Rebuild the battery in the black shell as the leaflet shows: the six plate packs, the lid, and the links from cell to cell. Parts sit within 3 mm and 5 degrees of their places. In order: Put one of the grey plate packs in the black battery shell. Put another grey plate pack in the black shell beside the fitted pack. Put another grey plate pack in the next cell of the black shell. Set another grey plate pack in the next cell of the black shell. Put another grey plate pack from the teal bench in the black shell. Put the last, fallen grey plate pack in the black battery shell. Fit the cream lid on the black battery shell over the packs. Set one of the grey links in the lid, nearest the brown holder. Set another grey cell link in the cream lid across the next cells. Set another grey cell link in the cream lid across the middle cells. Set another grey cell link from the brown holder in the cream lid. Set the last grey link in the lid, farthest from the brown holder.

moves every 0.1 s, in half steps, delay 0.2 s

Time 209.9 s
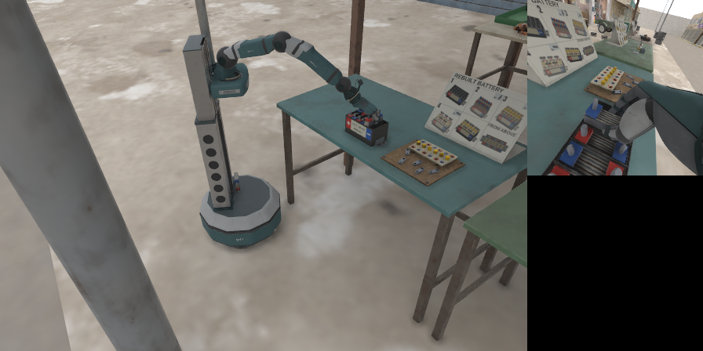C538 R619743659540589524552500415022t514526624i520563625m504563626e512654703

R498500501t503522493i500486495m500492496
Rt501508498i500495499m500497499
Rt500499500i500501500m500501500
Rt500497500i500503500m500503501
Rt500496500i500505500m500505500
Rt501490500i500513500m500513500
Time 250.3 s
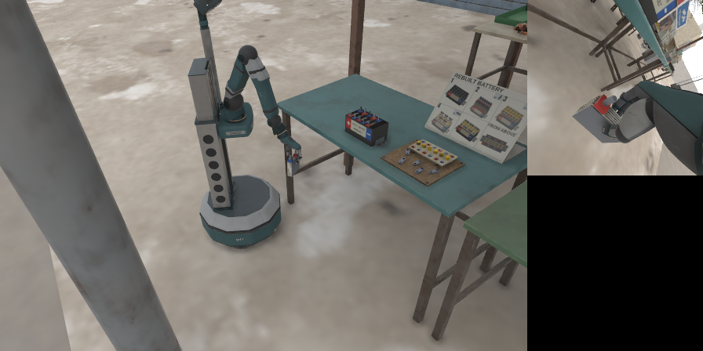C538 R518799666490598481589500453022t515528624i521565625m504565625e470666711

R500454500e497456502
R500454500e497456502
R498456501e498458501
R498454501e497456502
R500454500e497456502
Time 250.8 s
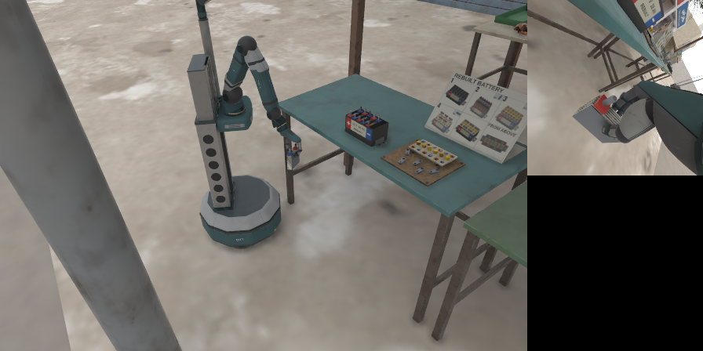C538 R518788666490598481589500453022t515528624i521565625m504565625e470654711

R500452500e495456504
R500454500e495456504
R498456501e497458502
R498458501e498460501
R500454500e497458502
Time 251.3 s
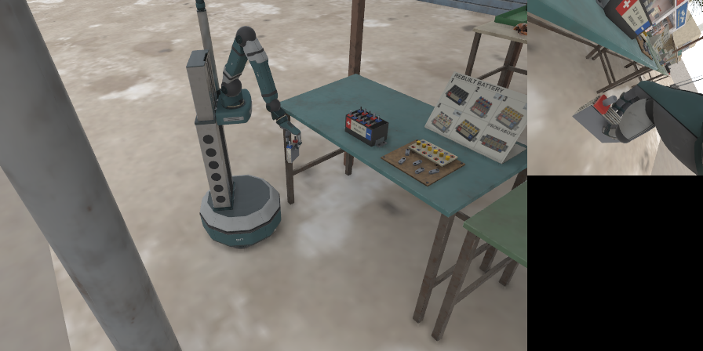C538 R518777666490598480589500453022t515528624i521565625m504565625e470645711

R500454500e497458502
R500454500e497458502
R498454501e497458502
R500454500e497456502
R500456500e498458501
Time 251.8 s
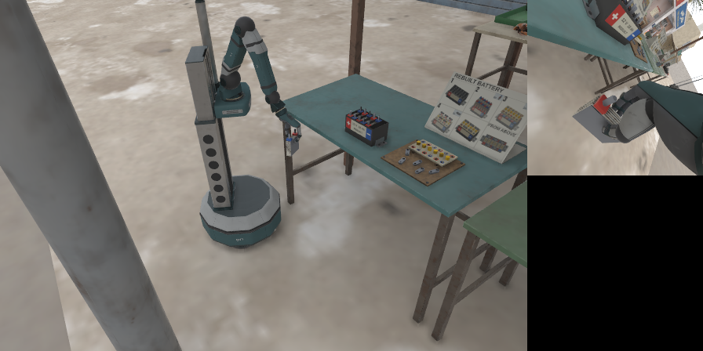C538 R518765666490598481589500453022t515528624i521565625m504565625e470632711

R500454500e497456502
R498452501e495456504
R498454501e497456502
R500454500e497458502
R500456500e497458502
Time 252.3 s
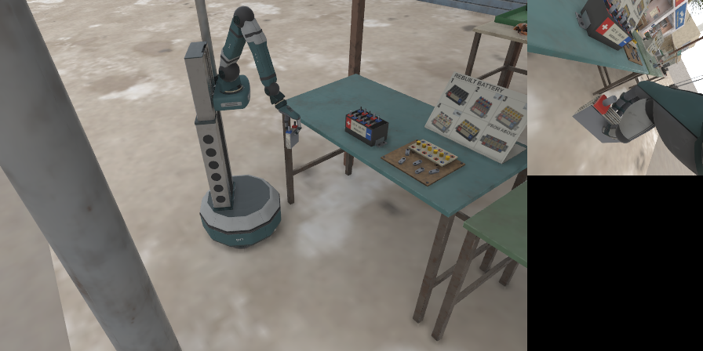C538 R518754666490598481589500453022t515528624i521565625m504565625e470620711

R498454501e497458502
R498456501e498458501
R500462500e503462498
R500470500e505466494
R500476500e504478495
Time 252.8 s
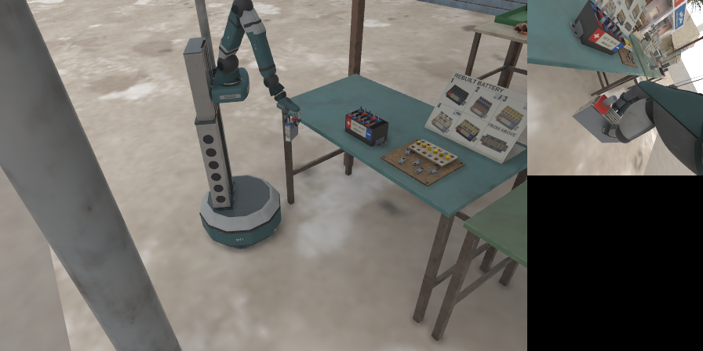C538 R518744666490598481589500453022t515528624i521565625m504565625e470611711

R498482501e498490501
hold
hold
hold
hold
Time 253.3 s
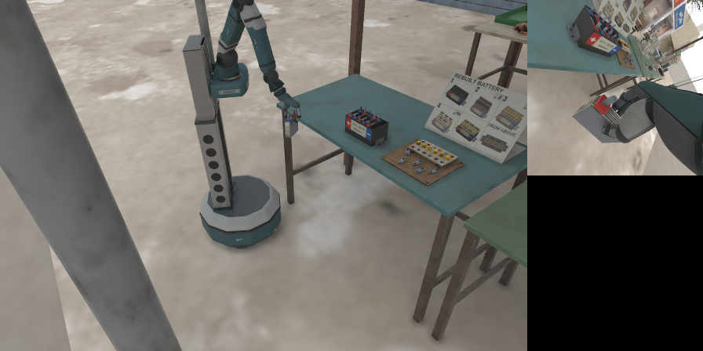C538 R518740666490598480589500453022t515528624i521565625m504565625e471606710

R506494505500498500500
R514496512500496500500
R527498520502494499500
R541498529502490499500
R555500541502486499500
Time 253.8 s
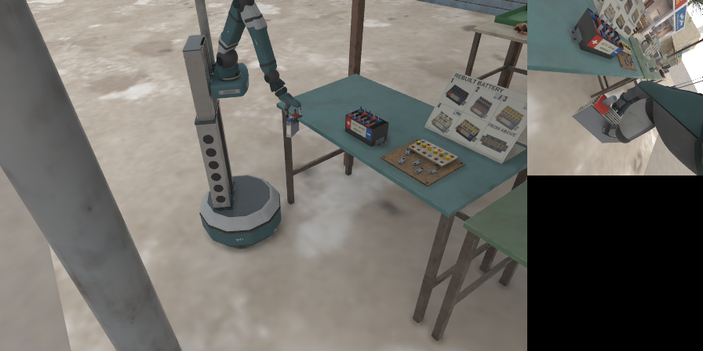C538 R521740668491598481590500456022t515528624i521565625m504565625e473607711

R567500550504484499500
R574502557504482499500
R578502559504482499500
R578502559504484499500
R578502559504484499500
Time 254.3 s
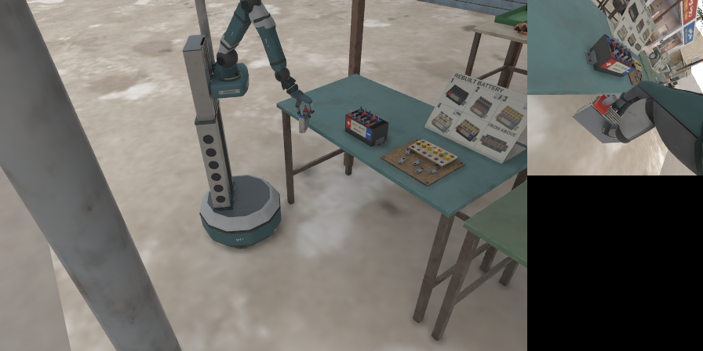C538 R537742679493598482595501469022t515528624i521565625m504565625e479609714

R579502561504484499500
R578502562504486499500
R576502561504486499500
R578500559504488499500
R578502559504488499500
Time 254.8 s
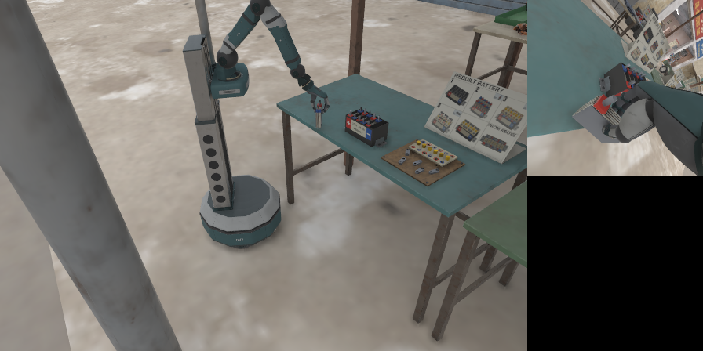C538 R560744696495599486599502484022t515528624i521565625m504565625e492615720

R576502561504488499500
R567502555504490499500
R559502546503492498500
R548506539502494499500
R538510532503496500500
